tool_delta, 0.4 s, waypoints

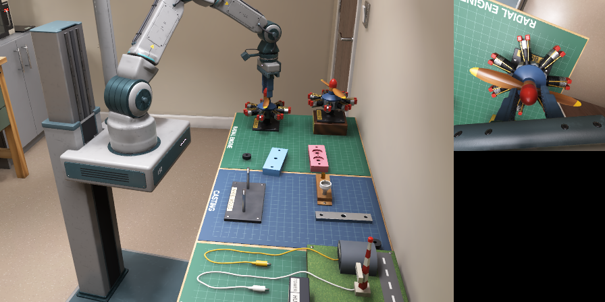R 142 592 1595, 0 100 0, -28 0 96, 37. Base. Camera 1530, -1 47 89, 100 1 0

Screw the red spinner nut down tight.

R499501500500500396500 B500500500
